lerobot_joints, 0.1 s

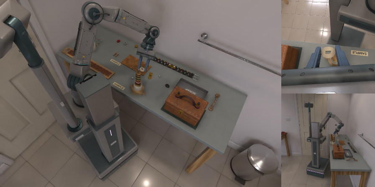R joints 61 30 -50 103 -5 82 -47, -76 -358 266, -29 55 -79, 89 46 -1, 34. Torso joints 528. Base. Camera -650 170 1118, 42 -38 -82, -64 -77 3
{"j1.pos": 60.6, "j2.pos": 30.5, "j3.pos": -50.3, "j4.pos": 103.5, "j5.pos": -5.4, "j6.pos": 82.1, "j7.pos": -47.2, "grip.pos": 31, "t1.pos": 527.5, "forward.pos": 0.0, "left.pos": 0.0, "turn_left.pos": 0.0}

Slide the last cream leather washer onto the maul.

{"j1.pos": 58.1, "j2.pos": 28.2, "j3.pos": -51.9, "j4.pos": 107.0, "j5.pos": -3.5, "j6.pos": 83.9, "j7.pos": -41.4, "grip.pos": 22, "t1.pos": 527.5, "forward.pos": -0.2, "left.pos": 0.0, "turn_left.pos": 0.0}
